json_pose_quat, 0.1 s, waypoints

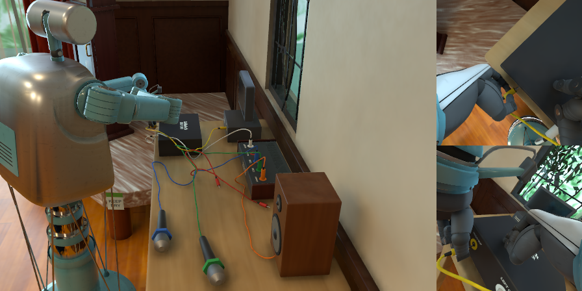R 572 87 93, 31 9 -95, 93 -22 28, 0, tips 21 44 81, 17 49 125, 6 44 74. L 543 162 34, -34 -53 -78, -62 -50 61, 0, tips 16 -36 105, 19 -56 108, 6 -46 63. Base. Camera -547 -1258 862, 65 60 -46, 68 -73 1
{"right": {"position": [0.572, 0.087, 0.093], "rotation": [0.064, 0.767, 0.621, 0.148], "gripper": 0.000, "thumb": [0.021, 0.044, 0.081], "index": [0.017, 0.049, 0.125], "middle": [0.006, 0.044, 0.074]}, "left": {"position": [0.543, 0.162, 0.034], "rotation": [0.331, 0.863, -0.378, -0.053], "gripper": 0.000, "thumb": [0.016, -0.036, 0.105], "index": [0.019, -0.056, 0.108], "middle": [0.006, -0.046, 0.063]}, "base": [0.000, 0.000, 0.000]}

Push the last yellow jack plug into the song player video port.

{"right": {"position": [0.571, 0.087, 0.077], "rotation": [0.058, 0.767, 0.624, 0.139], "index": [0.017, 0.046, 0.124]}, "left": {"position": [0.553, 0.150, 0.038], "rotation": [0.333, 0.861, -0.381, -0.051], "thumb": [0.020, -0.056, 0.094], "index": [0.024, -0.036, 0.092], "middle": [0.006, -0.045, 0.063]}}
